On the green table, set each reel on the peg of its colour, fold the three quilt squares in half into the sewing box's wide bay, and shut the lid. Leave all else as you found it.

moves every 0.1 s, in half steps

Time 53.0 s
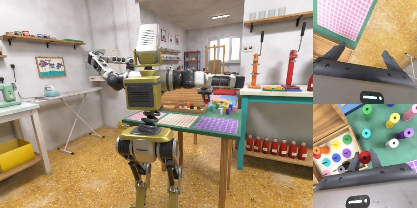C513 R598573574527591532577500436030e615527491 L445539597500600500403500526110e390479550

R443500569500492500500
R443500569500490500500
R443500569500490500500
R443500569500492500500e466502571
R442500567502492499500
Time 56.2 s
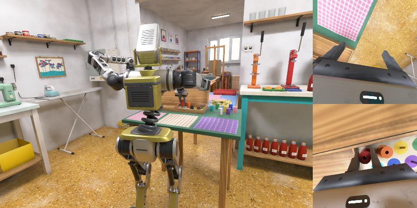C513 R559585622520591537588500452030e582535538 L445540597500600500403500526110e390479551

R500510500
R500510500
R500510500
R500510500
R500508500
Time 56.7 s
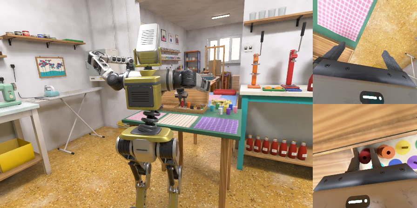C513 R559588622520591537588500452030e582536538 L445540597500600500403500526110e390479551

R500508500
R500508500
hold
R500502500
hold
hold
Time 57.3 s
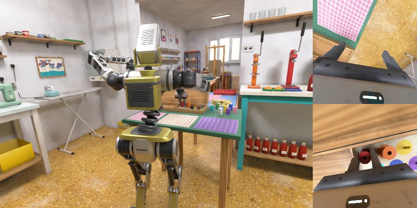C513 R559590622520591537588500452030e581537538 L445540597500600500403500526110e390479551

hold
R500500500500500500510
R500500500500500500508
hold
hold
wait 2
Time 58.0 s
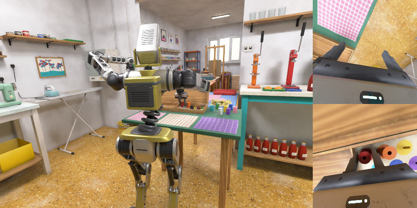C513 R558590622520591537588500452038e581537538 L445540597500600500403500526110e390479551

R500490500
R500476500
R502454499
R504442496
R520448481500504500500
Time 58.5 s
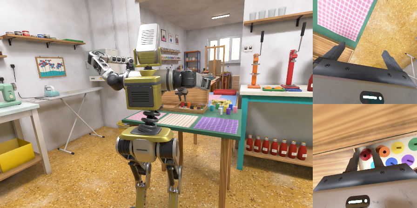C513 R559579621520590538588501452038e583533538 L444540597500600500403500526110e390479551

R539464463500510500500
R555482448500514500500
R561496443498514501500
R562502440498516501500
R562502440500516500503
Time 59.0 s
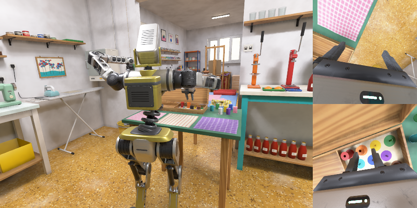C513 R575576606525591535581501441040e596532527 L445540597500600500403500526110e390479551

R562502440499516498500
R562502440497516499500
R562502440498514501500
R564502439500514500500
R564502439500516500500
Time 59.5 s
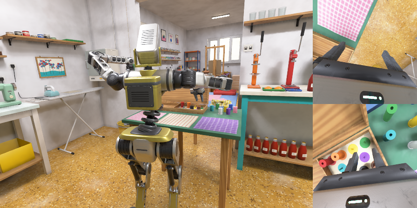C513 R592577590530590531571500430041e608531511 L445540597500600500403500526110e390479551

R562502440500516500500e530484438
R562502440498516501500
R562500440498514501500
R561500438499514498500
R561502438499516498503
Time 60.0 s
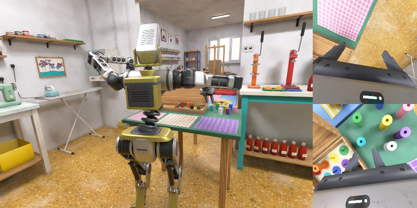C513 R607577575533591526562500421041e614528493 L445540597500600500403500526110e390479551

R562502440500516500500
R560502441500514500500
R554504446500514500500
R546508457500512500500
R529516472
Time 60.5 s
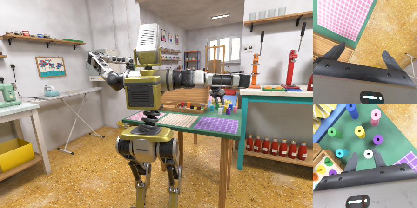C513 R623578559537590522550500413044e617524477 L445540597500600500403500526110e390479551

R512520488498502501500
R503514496
hold
hold
hold
R499504503
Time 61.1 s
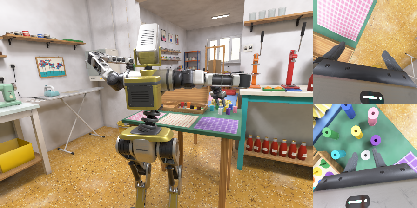C513 R624581558536591521550500413044e617524476 L445540597500600500403500526110e390478551

R499510503500500500497
R500518500
R500522500502500499500
R501526502
R500530500
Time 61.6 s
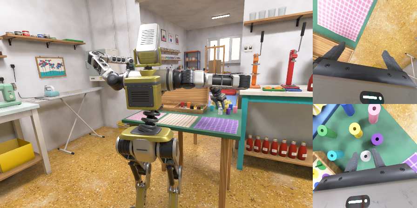C513 R624586559537591521550500413041e616525477 L445539597500600500403500526110e390478551

R500530500
R500526500
R500518500
R500512500
hold
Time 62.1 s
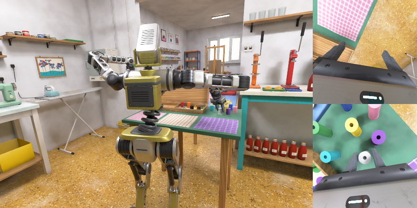C513 R624592559537591521550500413041e616527477 L445540597500600500403500526110e390478551

hold
R500500500500500500485
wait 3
R500500500500500500495
hold
hold
R500488500
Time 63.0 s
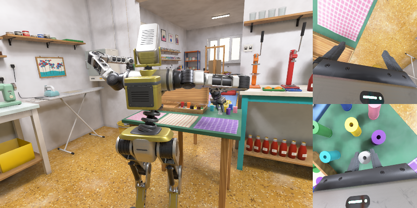C513 R624592559537591521550500413031e616527477 L445540597500600500403500526110e390478551

R500476500
R500456500
R498440501
R491430504
R479432511
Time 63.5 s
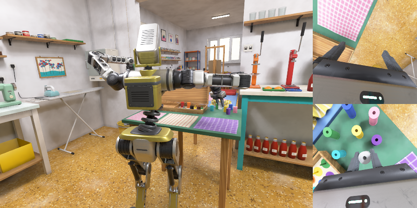C513 R624581559537591521550500413031e617524476 L445540597500600500403500526110e390478551

R455456522499490498500
R436484534499482498500
R427496538500480500500e497506544
R425500537498480501500e496502547
R423500538500480500500e492512551
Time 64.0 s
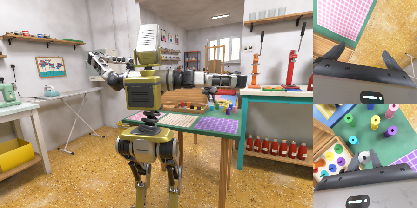C513 R607573567534590526562499421031e616525487 L445540597500600500403500526110e390479550

R423502538501480502500e487514555
R423502538501482502500
R423500538500482500500
R425500537500480500500
R425500537500480500500
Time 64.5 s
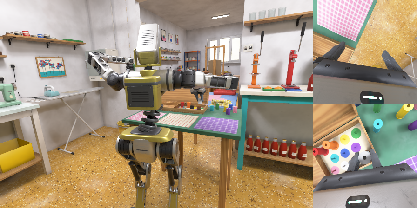C513 R587573577529591531574500432031e612529502 L445539597500600500403500526110e390479550

R423500538500482500500
R423500538500482500500
R425502537500480500500
R427504536500482500500
R439514530501486502500e473504540
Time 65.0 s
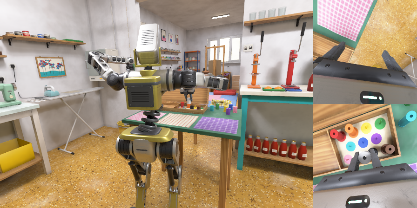C513 R565574588523591536585499448031e603532518 L445539597500600500403500526110e390479550

R456526520501490502500
R479530511500494500500
R493526504
R500514500
hold
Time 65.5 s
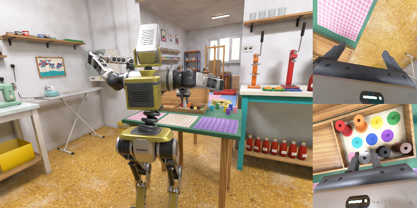C513 R559580591521591537588499452031e600534522 L445540597500600500403500526110e390479550

hold
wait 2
R500502500
R501504497
R501508497
R499508498
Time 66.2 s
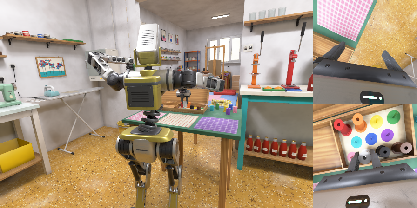C513 R559581591521591537588499452031e600535521 L445540597500600500403500526110e390479550

R500510500501500502500
R500512500
R500512500
R500510500
R500510500
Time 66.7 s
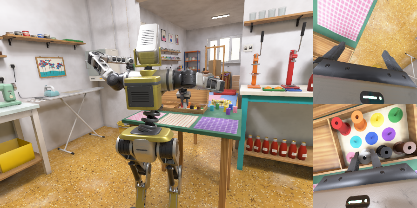C513 R559584591520591537588500452031e600536521 L445540597500600500403500526110e390479550

R500512500
R500512500
R500510500
R500510500
R500512500
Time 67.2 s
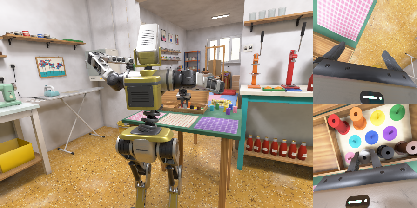C513 R559587591520591537588500452031e600537520 L445540597500600500403500526110e390479550

R499512498
R499510498
R500508500
R501506502
R500504500
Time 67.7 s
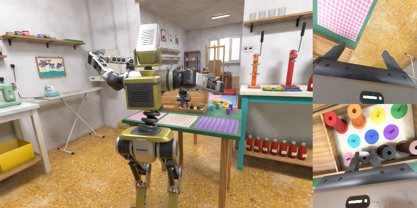C513 R559590591520591537588500452031e600538520 L445540597500600500403500526110e390479550

R500502500
R500502500
hold
hold
hold
R500500500500500500510
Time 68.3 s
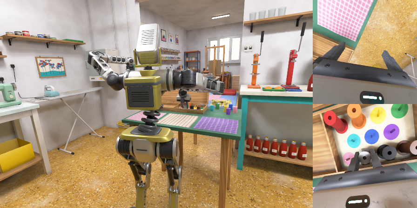C513 R559590591520591537588500452031e600539520 L445540597500600500403500526110e390479550

R500500500500500500507
hold
hold
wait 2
R500488500
R500476500
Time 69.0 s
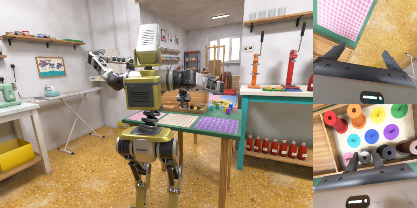C513 R559590590520591537588500452038e600538520 L445540597500600500403500526110e390479550

R500458500
R504444498
R522448491500502500500
R544460480500506500500
R562480472500508500500
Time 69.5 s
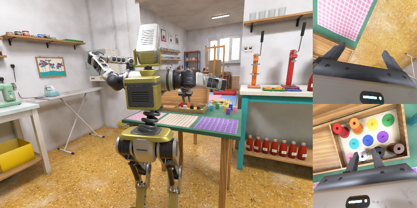C513 R562578589520591537587500451038e603533517 L444540597500600500403500526110e390479550

R572494469500508500503
R575502467499510498500
R574502465499510498500
R574502465500510500500
R577502466500510500500
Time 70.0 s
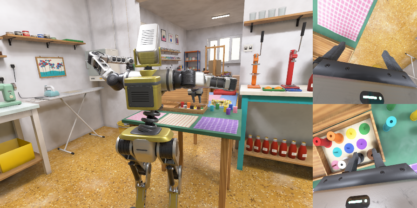C513 R582576580524591535583500444041e612531501 L444540597500600500403500526110e390479550

R575500467500510500500e520480441
R574500465498510501503
R575500467500510500500
R577502466500510500500
R576502464500508500500
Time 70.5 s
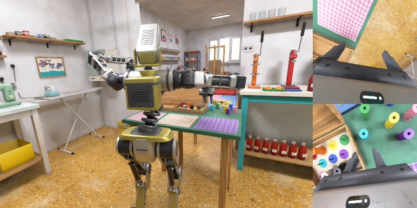C513 R605576570527591532577500436044e616526485 L445540597500600500403500526110e390479550

R574500465500508500500
R575500467500510500500
R575502467499510498500
R574502465499510498500
R573502466500510500503
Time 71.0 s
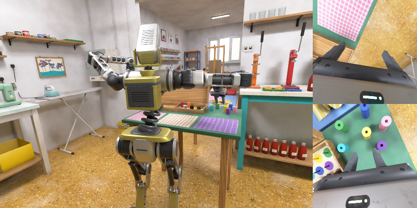C513 R625577561530591530571500429044e617523473 L445540597500600500403500526110e390479550

R568504471500510500500
R557510476500508500500
R535516485
R512520492
R503512496
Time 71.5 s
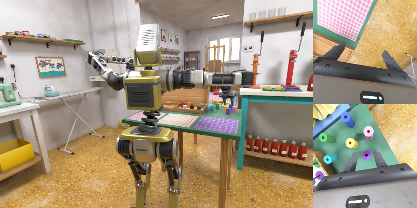C513 R638580555531591528567500426047e616521468 L445539597500600500403500526110e390479550

hold
R500500500
hold
R498502501500500500497
R498504501500500500497
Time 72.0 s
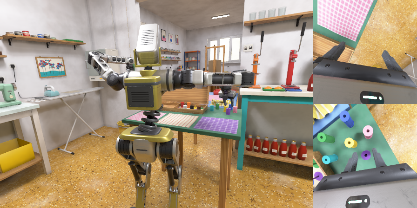C513 R638581555532591528567500425044e616521468 L445540597500600500403500526110e390479550

R501510502
R501516502
R500524500
R500528500
R500530500
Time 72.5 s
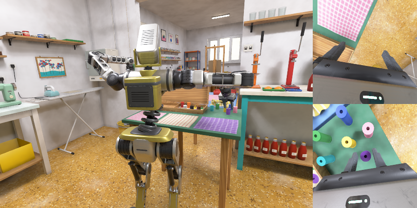C513 R638587555532591528567500426044e616522469 L445540597500600500403500526110e390479550

R500530500
R500526500
R500520500
R500512500
hold
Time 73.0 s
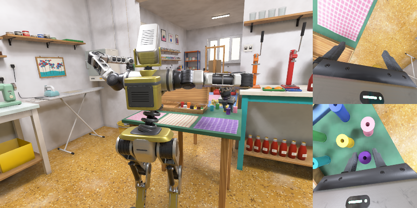C513 R638592555532591528567500426044e616524470 L445540597500600500403500526110e390479550

hold
R500500500500500500482
hold
hold
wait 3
R500490500
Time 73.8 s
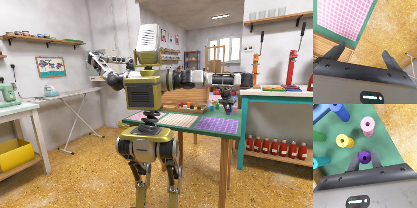C513 R638592555532591528567500426031e616524470 L445540597500600500403500526110e390479550

R500476500
R500456500
R498440501
R492430506
R480432514500498500500
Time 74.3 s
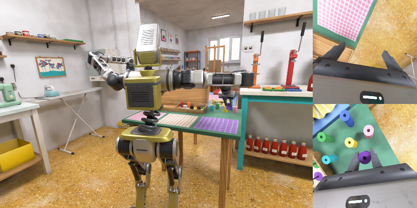C513 R637579556532591528567500425031e616522469 L445539597500600500403500526110e390479550

R459456529500492500500
R441482543500488500500
R431496550500486500500e503508546
R431500550500486500500
R431500550500486500500
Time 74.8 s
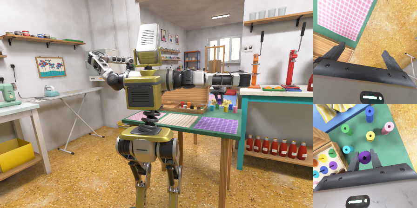C513 R622573567529591531574500433031e617523478 L445539597500600500403500526110e390479551

R430502548501488502500
R430500548500488500500
R431498550500486500500
R431498550500486500500
R431500550502486499500e486504558
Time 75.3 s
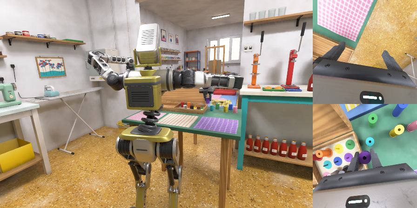C513 R602573580524591534582500443031e614528494 L445540597500600500403500526110e390479551

R430500548502486499500e483502560
R432502547501488502500e478510560
R444516539501490502500
R459528529500492500500
R477530516
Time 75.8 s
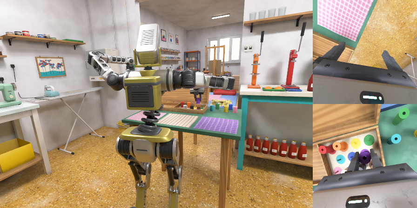C513 R586576591521591537588500452031e609530508 L445539597500600500403500526110e390479550

R491526504
R500514500
hold
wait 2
R500502500
R500504500
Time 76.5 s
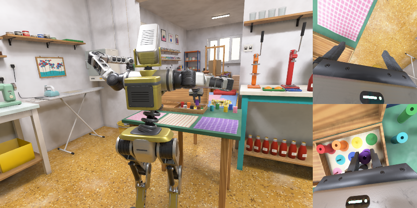C513 R585580592520590537588500452031e609532508 L445540597500600500403500526110e390479550

R499506498500498500500
R499508498
R500508500
R500510500
R500510500
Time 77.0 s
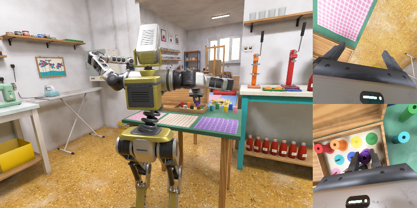C513 R585582592520591538588500453031e609533508 L445540597500600500403500526110e390479550

R500510500
R500510500
R500510500
R500510500
R500510500
